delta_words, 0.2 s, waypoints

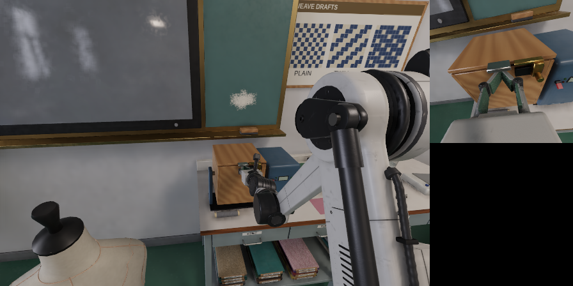R 143 480 784, -11 26 96, 99 0 12, 0. Base. Camera 799, 0 40 92, 100 0 0

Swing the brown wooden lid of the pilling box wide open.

R left 2 up 28 away 3 tipaway 0 B500500500
